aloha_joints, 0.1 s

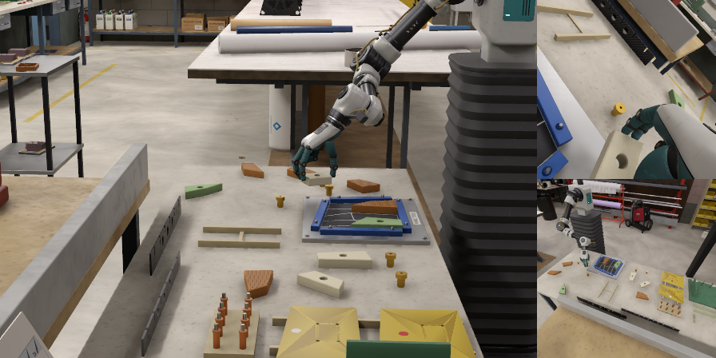R joints -13 43 91 5 -67 81, 336 -570 857, 0 -1 -100, 37 -93 1, 74, tips 15 1 124, 24 88 126, 6 91 125, -10 40 64, -21 39 58. Torso joints 455. Base. Camera 2615 -599 1473, -96 -4 -27, -5 100 1
[-0.234, 0.753, 1.586, 0.086, -1.170, 1.410, 0.77, 0.015, 0.001, 0.124, 0.024, 0.088, 0.126, 0.006, 0.091, 0.125, -0.010, 0.040, 0.064, -0.021, 0.039, 0.058, 0.455, 0.000, 0.000, 0.000]

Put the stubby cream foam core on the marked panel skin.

[-0.123, 0.572, 1.620, -0.068, -1.334, 1.378, 0.74, 0.015, 0.002, 0.124, 0.024, 0.088, 0.126, 0.006, 0.090, 0.125, -0.010, 0.040, 0.064, -0.021, 0.039, 0.059, 0.455, 0.000, 0.000, 0.000]
